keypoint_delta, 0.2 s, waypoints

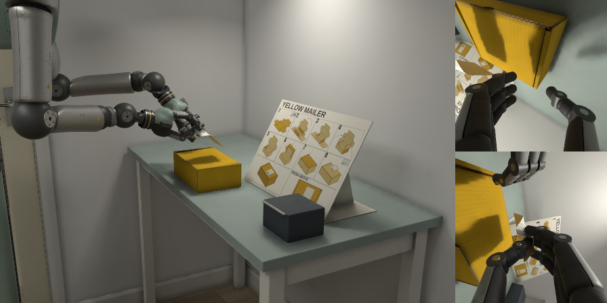R -107 336 1515, 88 25 40, 23 -97 10, 0, tips 0 -6 144, 23 -1 144, 0 7 147, -23 2 144. L -122 396 1663, 60 77 -20, -38 49 78, 50, tips 0 35 145, 23 -33 147, 0 -32 147, -23 -33 147. Base. Camera 526, 0 27 96, 100 0 0

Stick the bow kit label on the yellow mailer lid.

R500500500t500506497i500500500m500486493r500500500 L500500500498502503502498496t500500500i500500500m500500500r500500500 B500500500
